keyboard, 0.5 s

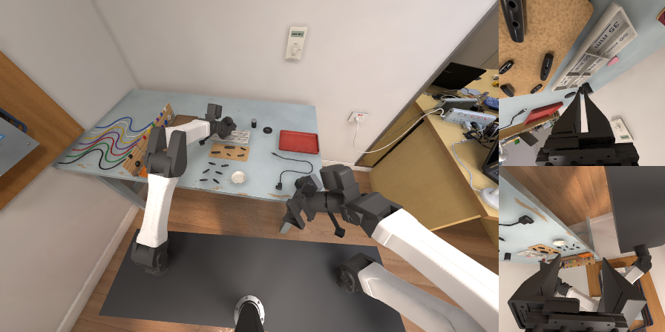R 139 544 198, -68 67 30, -54 -19 -82, 75. L -116 640 664, 44 65 63, -54 -37 76, 7. Camera 716, 0 82 58, 100 0 0

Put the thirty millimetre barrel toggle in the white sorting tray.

L> a15 f9 w71 i5 q7 j1 x5
